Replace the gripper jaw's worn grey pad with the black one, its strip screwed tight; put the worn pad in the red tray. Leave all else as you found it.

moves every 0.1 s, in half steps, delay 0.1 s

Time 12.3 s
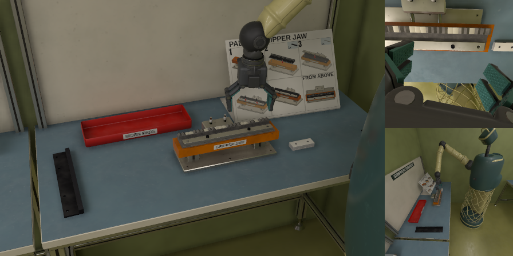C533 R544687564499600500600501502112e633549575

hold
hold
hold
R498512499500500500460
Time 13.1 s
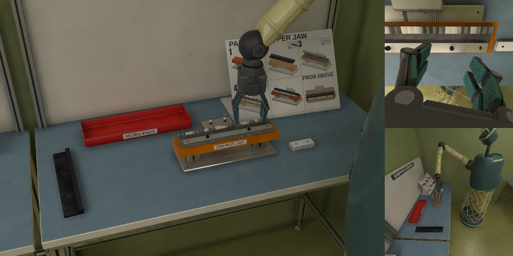C533 R544695564501600500600499501065e628551576

R503548499499500502464
R502534497
R499522497
R498510499502500501500
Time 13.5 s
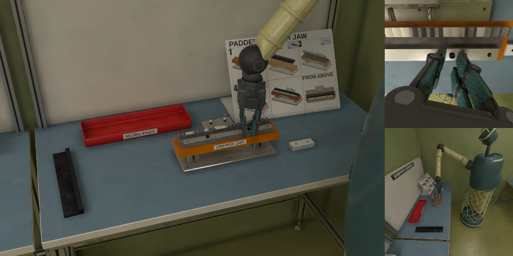C533 R544705564500600499600500500021e622557579

R498508499
hold
hold
R497504501498500499490
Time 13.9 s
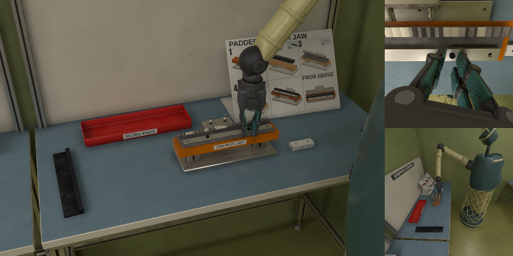C533 R544705564500600501600500500021e621556578

R498500503
R501498510500500500492
R502498513
R505498491
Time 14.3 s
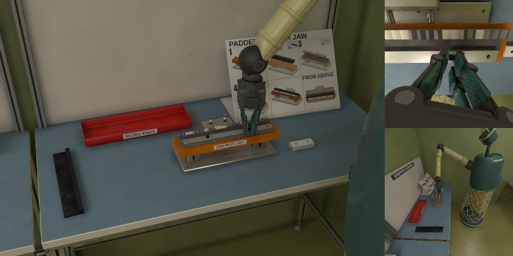C533 R544705566500600500600500500012e622557579

R507498472
R494498474
R484500488
R485500519
